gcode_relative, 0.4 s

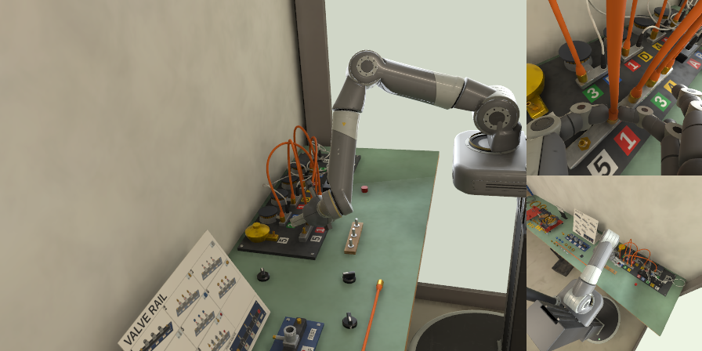R 624 85 56, 52 -60 -61, -73 -68 4, 9, tips 0 -19 158, 30 93 177, 0 14 160, -30 93 177. Base. Camera 177 1547 1019, 33 -83 -46, -94 -31 -12

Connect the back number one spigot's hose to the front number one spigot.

G91 G1 X0.2 Y0.1 Z-3.3 A0.0 B0.0 C0.0 S13.4
M100 (thumb) 0.0 -25.4 15.6
M100 (middle) 0.0 37.8 27.8
